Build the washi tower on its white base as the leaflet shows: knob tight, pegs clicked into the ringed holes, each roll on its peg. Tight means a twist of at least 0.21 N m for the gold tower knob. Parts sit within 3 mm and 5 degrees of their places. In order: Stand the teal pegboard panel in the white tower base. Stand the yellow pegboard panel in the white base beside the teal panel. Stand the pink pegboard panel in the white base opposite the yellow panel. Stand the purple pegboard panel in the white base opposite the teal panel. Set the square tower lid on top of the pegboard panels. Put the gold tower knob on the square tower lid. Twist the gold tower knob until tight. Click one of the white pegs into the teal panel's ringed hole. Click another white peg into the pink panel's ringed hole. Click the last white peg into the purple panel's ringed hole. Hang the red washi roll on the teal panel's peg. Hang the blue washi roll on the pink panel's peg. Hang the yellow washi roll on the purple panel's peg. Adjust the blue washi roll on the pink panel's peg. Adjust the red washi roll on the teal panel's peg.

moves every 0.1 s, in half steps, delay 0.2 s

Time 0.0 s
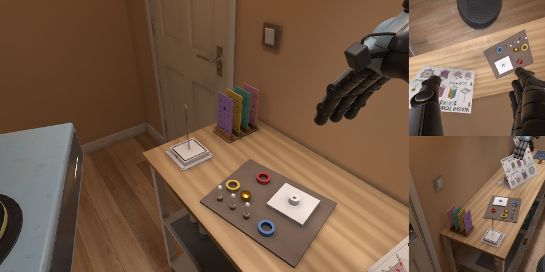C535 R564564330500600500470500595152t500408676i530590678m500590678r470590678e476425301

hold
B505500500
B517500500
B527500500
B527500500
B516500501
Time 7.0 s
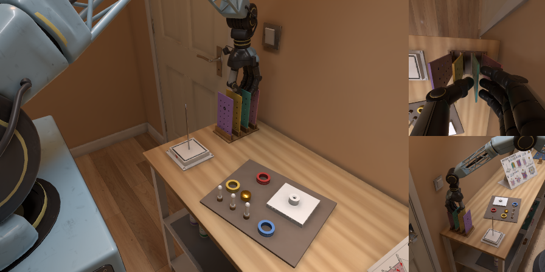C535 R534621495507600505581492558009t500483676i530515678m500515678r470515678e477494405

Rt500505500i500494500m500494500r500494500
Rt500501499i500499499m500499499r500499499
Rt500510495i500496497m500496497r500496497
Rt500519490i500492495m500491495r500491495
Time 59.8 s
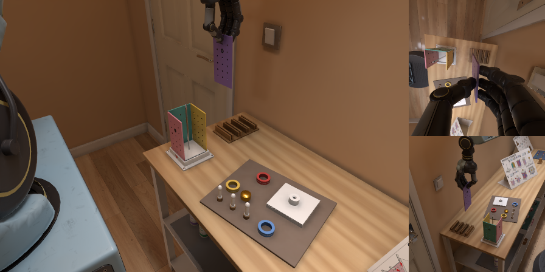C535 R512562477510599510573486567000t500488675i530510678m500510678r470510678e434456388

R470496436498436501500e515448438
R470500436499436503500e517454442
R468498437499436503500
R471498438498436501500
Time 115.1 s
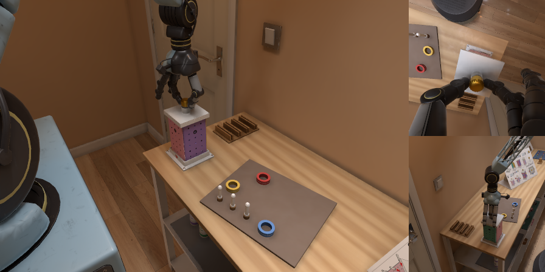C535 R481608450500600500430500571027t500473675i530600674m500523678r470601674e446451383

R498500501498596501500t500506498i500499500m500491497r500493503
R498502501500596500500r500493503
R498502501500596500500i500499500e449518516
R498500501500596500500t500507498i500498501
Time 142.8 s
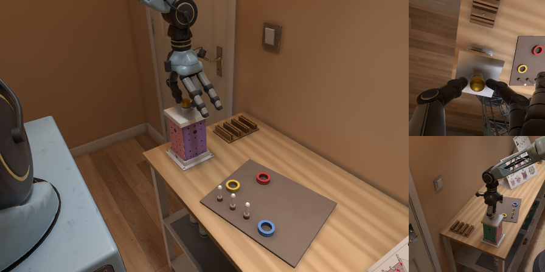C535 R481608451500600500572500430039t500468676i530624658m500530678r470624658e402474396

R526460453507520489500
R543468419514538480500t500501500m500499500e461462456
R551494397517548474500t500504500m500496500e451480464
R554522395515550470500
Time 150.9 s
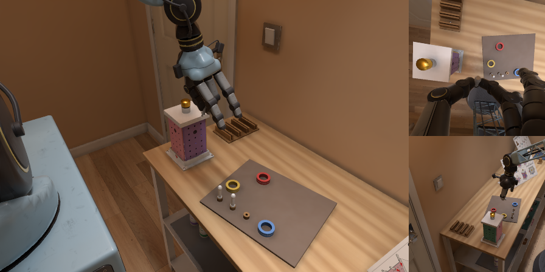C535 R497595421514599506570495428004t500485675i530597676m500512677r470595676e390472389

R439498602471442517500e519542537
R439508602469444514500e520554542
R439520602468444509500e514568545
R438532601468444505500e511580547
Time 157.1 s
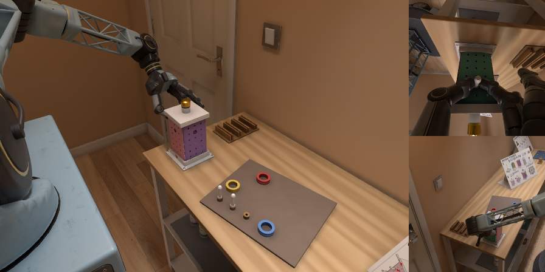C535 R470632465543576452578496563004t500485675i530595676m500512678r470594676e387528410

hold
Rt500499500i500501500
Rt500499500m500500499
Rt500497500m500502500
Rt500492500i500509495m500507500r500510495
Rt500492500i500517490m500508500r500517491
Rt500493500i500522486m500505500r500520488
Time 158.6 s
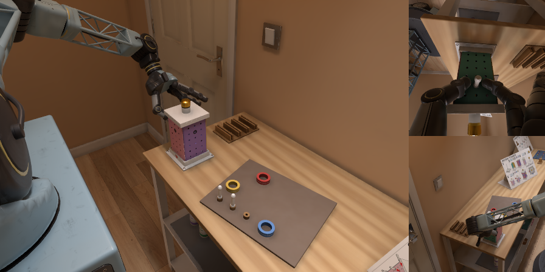C535 R470632465543576452578496563024t500474676i530623659m500522678r470623658e386527410

Ri500503497
Ri500503497
Ri500503497
R502498499t500496500i500503497m500503500
R498492504t500495500m500504500
R492484509t500494500i500507494
R483474519t500498500
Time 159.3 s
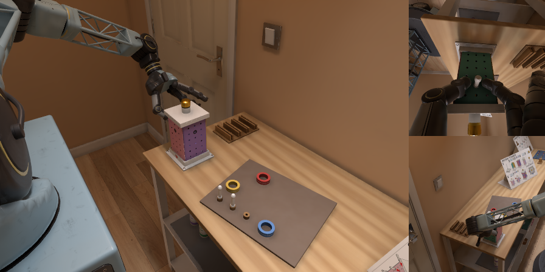C535 R470631465543576452578496563024t500474676i530618663m500522678r470624657e387527410

R477464525503500501500t500501500
R477434525508496507500
R483404514514492513500t500502500i500501499e480410473
R501392486521486520500e459398457
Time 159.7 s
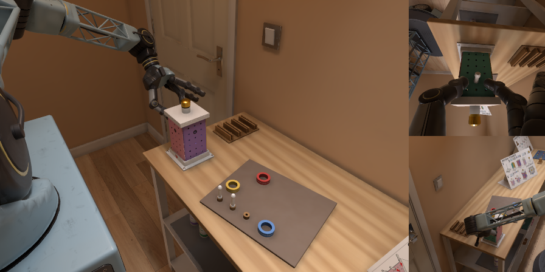C535 R467626469543576452578495563032t500470676i530624658m500525678r470624657e387525410

R518398459526484524500e443408445
R536412438528484528500e450418446
R545430423528484528500e462430450
R552454414528484528500e481440463
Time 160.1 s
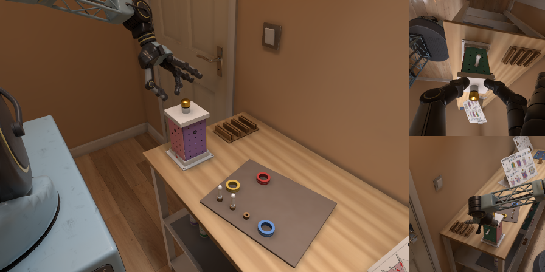C535 R467606467536588467572496569030t500472676i530624657m500525678r470624657e379506401

R553476412525484527500e517424474
R557492411523484528500e556400481
R559508410522484529500e590392487
R558516409521484529500e612400493
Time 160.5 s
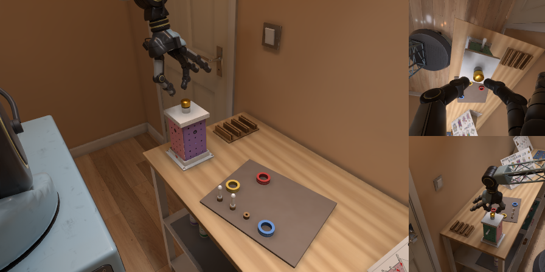C535 R476596451519598490564496577030t500472676i530625657m500525678r470624657e376490393

R551524417521486527500e620420500
R546526427517488525500e619444505
R543528434514488524500e614468513
R540530438514488524500e596506530
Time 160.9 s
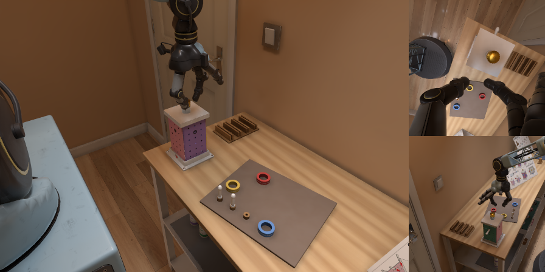C535 R488599433498600507555495583030t500472676i530625657m500525678r470624657e398469391

R539532440514488524500e578542547
R539536443513488523500e580554551
R539536443511490524500e602542540
R540538445511490524500e617534530
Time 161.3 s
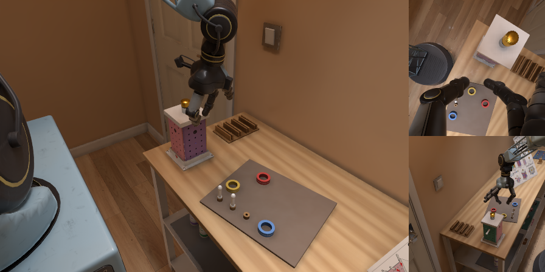C535 R496605419480597516548495587030t500472676i530625657m500525678r470624657e418469397

R538540446511490524500e626536522
R534542448510488525500e626542517
R534544448510488525500e628552514
R536548447511488526500e630562508
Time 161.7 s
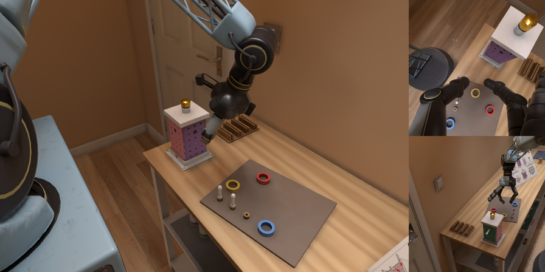C535 R504614408463590522542495591030t500472676i530625657m500525678r470624657e441477404

R537552448511490526500e629570504
R535556449509490527500e626578499
R536564447508488526500e625590492
R534568448507490524500e612588486
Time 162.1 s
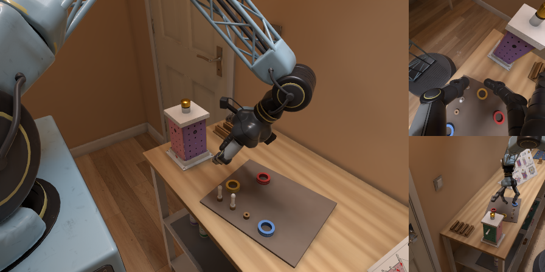C535 R511624397445580524534495594030t500472676i530625657m500525678r470624657e468490406

R527562459507492519500e589578486
R518548471505494513500e562560487
R511532480502496508500e539542491
R506520487
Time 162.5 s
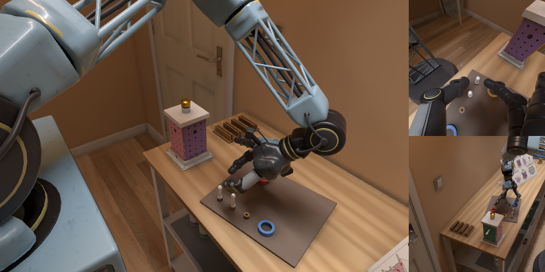C535 R517637387430567523528496596030t500472676i530625657m500525678r470624657e491508404

R506508494501500502500
hold
hold
hold
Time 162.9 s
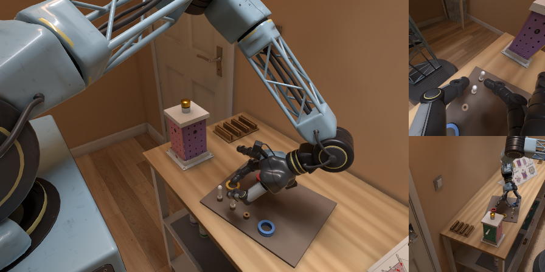C535 R519642384426564523526496596030t500472676i530625657m500525678r470624657e497514403

R499520498499500498500t500503500m500498500
R500540496t500503499i500499500m500497499e506532503
R502546496t500507498i500497503m500490497r500497503e507540505
R502538499499500498500t500502500i500500499m500498500r500501500
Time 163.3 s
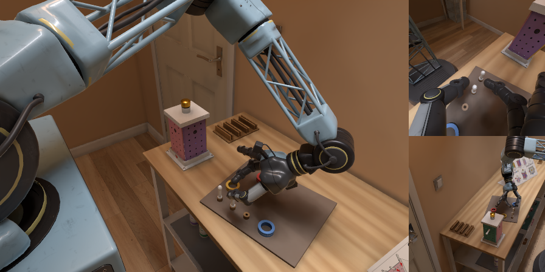C535 R519643384427564523526496596030t500472676i530625657m500525678r470624657e498515403

R501532497t500504499i500500501m500496499r500499501
R499528498t500499501i500501499m500503502r500501499
R502522499i500503497
R500516500i500502498
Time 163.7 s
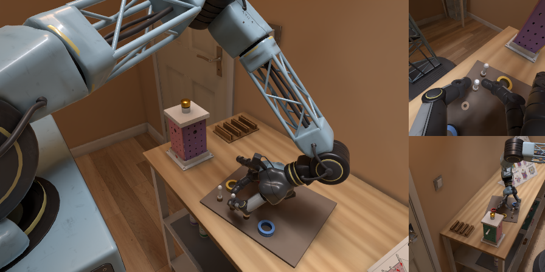C535 R519652383427565522526496597020t500476675i530622659m500520677r470624657e500522403

hold
Rm500501500
Rt500502500m500498500
R500500500t500505500m500495500
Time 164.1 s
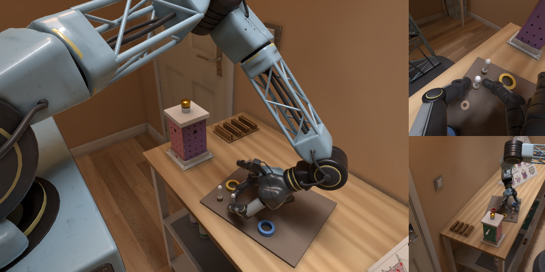C535 R519655383427565522526496596023t500476676i530625657m500522678r470624657e501524403

hold
Rt500505500m500495500
Rt500505500m500495500
Rt500505500m500495500
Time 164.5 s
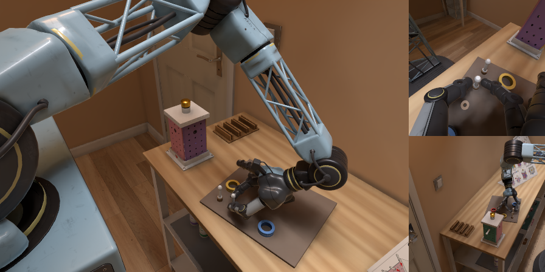C535 R519655383427565522526496596015t500479676i530624657m500518678r470624657e501524403

Rt500505500m500495500
Rt500505500m500495500
Rt500504498i500498502m500492496r500498502
Rt500509495i500493506m500483492r500494505
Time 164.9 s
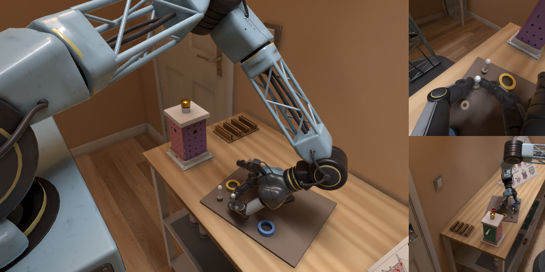C535 R519655383427565522526496596007t500484676i530624657m500514679r470624657e501524403

Rt500514493m500476488r500493506
Ri500492506m500478489r500492506
Rt500514494i500492506m500478489r500492506
Ri500492506r500492506
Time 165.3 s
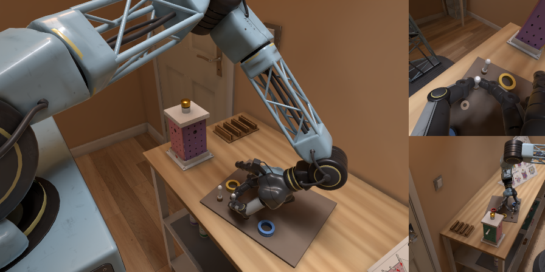C535 R519655383427565522526496596004t500485675i530619662m500512678r470619662e501524403

Ri500492505r500492505
Ri500492505r500492505
Ri500492505r500492505e517484486
Ri500492505r500492505e532470475
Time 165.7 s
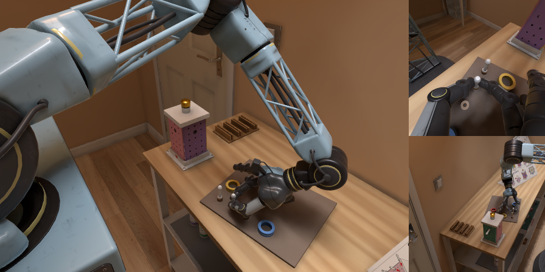C535 R519655383427565522526496596004t500485675i530609669m500512677r470609668e501524403

Ri500492505r500492505e542458464
Ri500494503r500493504e542456462
Re541460460
R502498499e538464462
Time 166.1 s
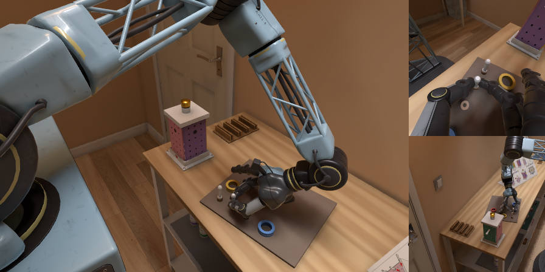C535 R519655383427565522526496596004t500485675i530600674m500512677r470600674e506518398

Ri500498500e539468459
Re538468457
Ri500497501r500499500e540470454
Re537472456
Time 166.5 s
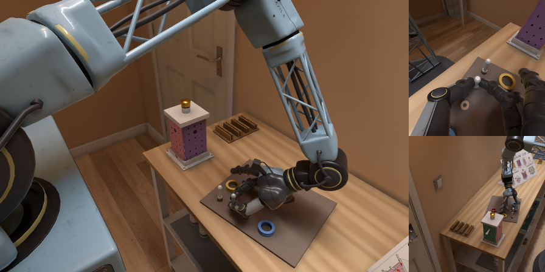C535 R519655383427565522526496596004t500485675i530597675m500512677r470597676e515511390

Re537476456
Rr500498500e536478454
R502498499e535480452
Re533482453
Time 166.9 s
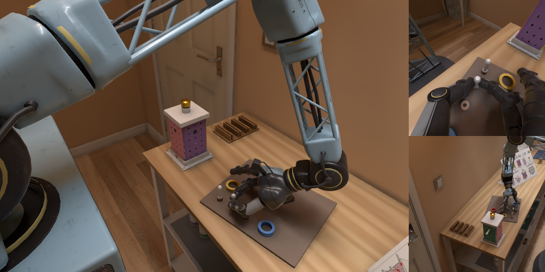C535 R519655383427565522526496596004t500485675i530594676m500512677r470596676e523505381

Re535484449
Re534486450
Re532490451
Re531490450
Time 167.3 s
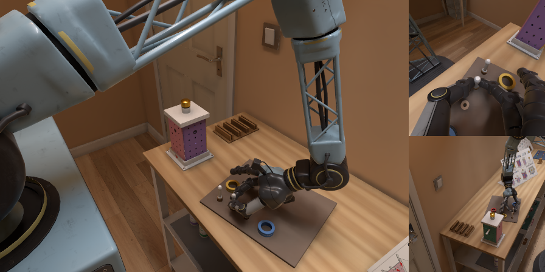C535 R519655383427564522526496596004t500485675i530594676m500512677r470594676e530501370

R502500499e529492451
Re529496451
Re528496449
Re527498450
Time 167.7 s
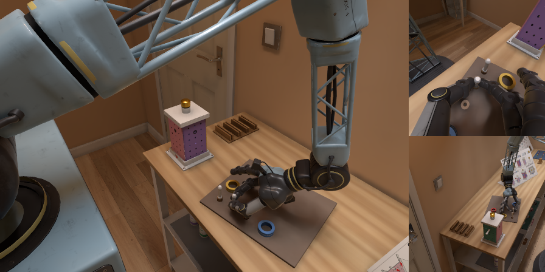C535 R519655383427565522526496597004t500485675i530594676m500512677r470594676e537499360

R501496497e522496455
R502488499e510488473
R500478500
R498468501
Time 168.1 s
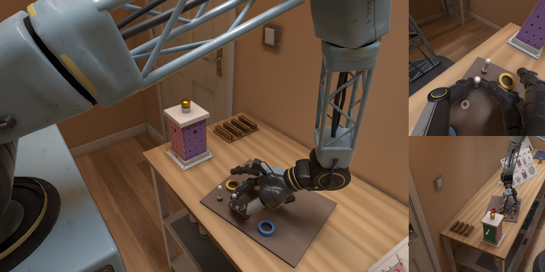C535 R519655383427564522526496596004t500485675i530594676m500512677r470594676e542499350

R495454503498498497500
R487436510495490487500e463420496
R475420517490482478500e446396494
R468414521488478472500e431386496
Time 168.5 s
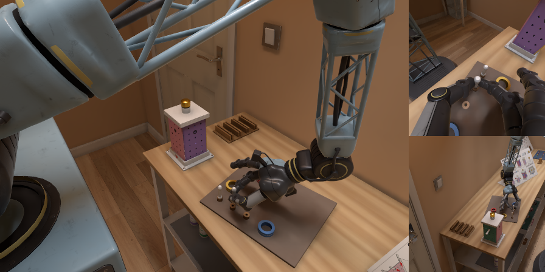C535 R519647383428566521525497597004t500485675i530594676m500512677r470594676e540492348

R463414524488474468500e419386500
R457414530489472465500e412390500
R448414535490472462500e403396503
R440416540490470459500e392402505
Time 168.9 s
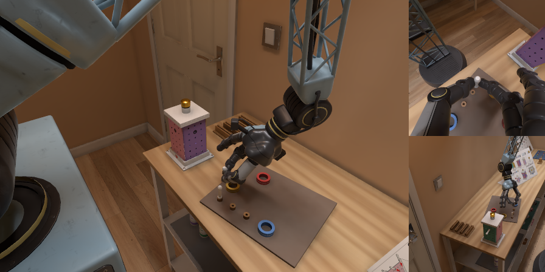C535 R512630388442581504508500600004t500485675i530594676m500512677r470594676e527469347

R429418546491468457500e383410510
R417420553493466456500e378418513
R409428558496466454500e378432517
R405442560498466453500e386450522
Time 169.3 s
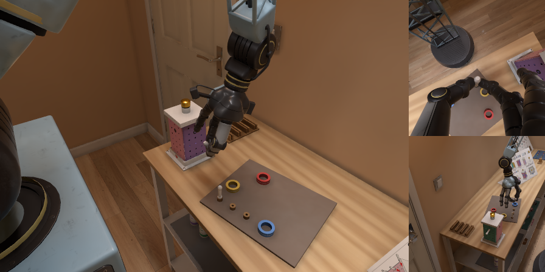C535 R499612396470595489487507599004t500485675i530594676m500512677r470594676e505448347

R403458561501468453500e400470530
R404476562502468455500e416488542
R409490562504470459500e432504553
R418512559506472459500e450522569
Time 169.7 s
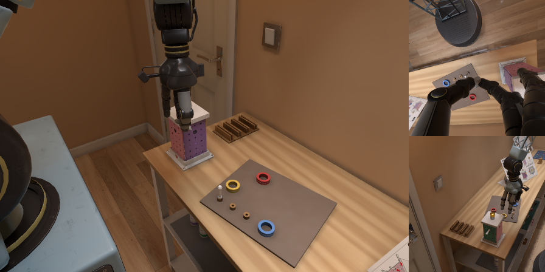C535 R480601408506599486468515594004t500485675i530594676m500512677r470594676e481437351

R427528554507472461500e462538582
R438542548509474464500e472552588
R450552541510476469500e475562588
R459558533511478471500e459564589
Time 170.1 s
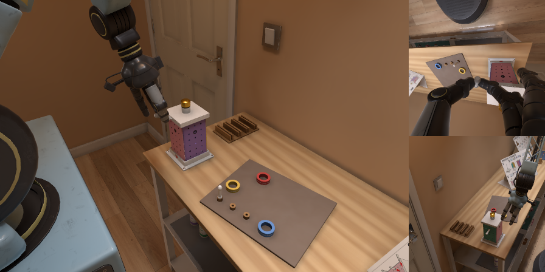C535 R464604420536593495454522586004t500485675i530594676m500512677r470594676e470441365

R464566530511478471500e439568591
R470580529512478470500e430582598
R478594526513478471500
R496582525510482478500
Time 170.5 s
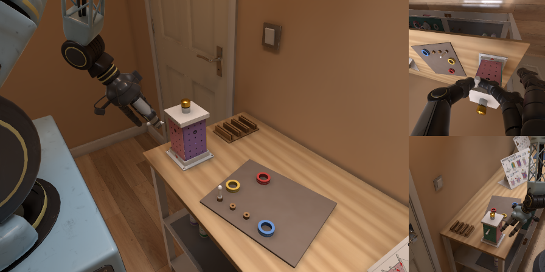C535 R456616428554584509446526580004t500485675i530594676m500512677r470594676e462454383

R512558525507488484500
R525530523
R528512516501496497500
R523502512
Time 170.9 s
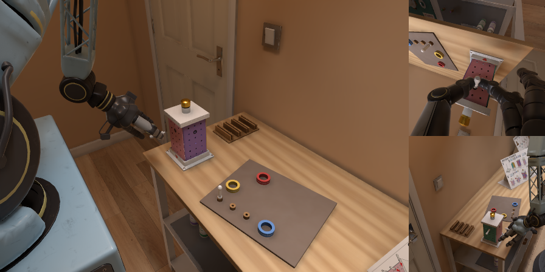C535 R456631434564574520442529576004t500485675i530594676m500512677r470594676e451470399

R517500506
R509500504
hold
hold
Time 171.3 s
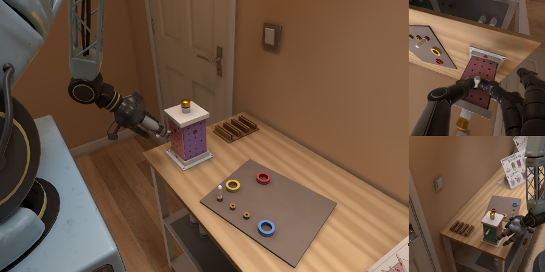C535 R460632437564574521441529575004t500485675i530594676m500512677r470594676e452472400

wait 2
R502500499
R506500499502500499500
R509502499501498497500
R508502502501498497500
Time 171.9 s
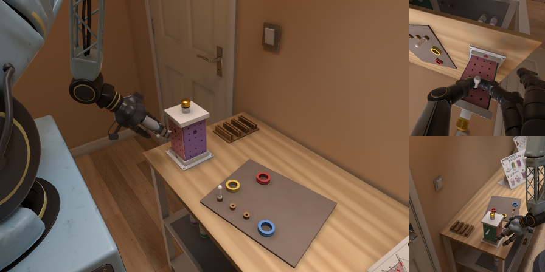C535 R460632437564574521441529575004t500485675i530594676m500512677r470594676e452472400

R506500503
R505500501
R505500501
R505500501
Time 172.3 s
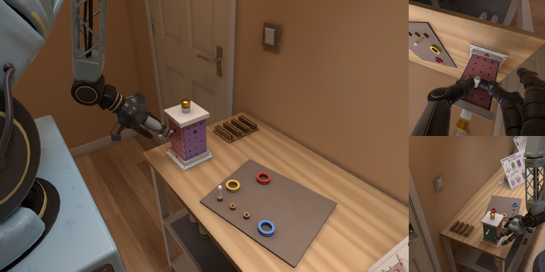C535 R462632437565573522441530575004t500485675i530594676m500512677r470594676e452473400

R505500501
R505500501
R505500504
R505500504
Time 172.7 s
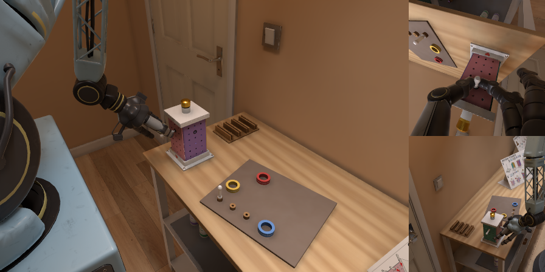C535 R463632438565573522441530575004t500485675i530594676m500512677r470594676e453473400

R506498503
R508498502
R509500504
R510500506
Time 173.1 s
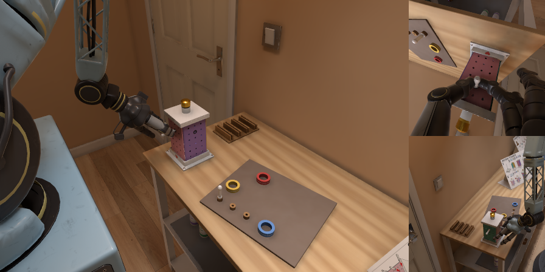C535 R464632438565573522441530575004t500485675i530594676m500512677r470594676e453473400

R510500506
R511500507
R514500508
R514500508502500499500
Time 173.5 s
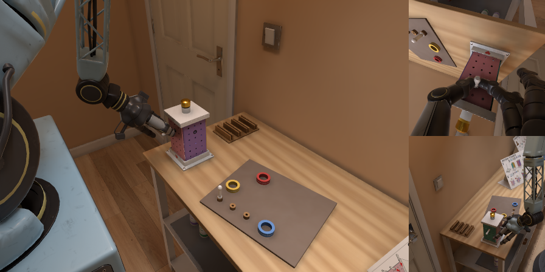C535 R464632439565573522441530575004t500485675i530594676m500512677r470594676e454473400

R514500508
R513500506
R517498509
R502500499500500500500
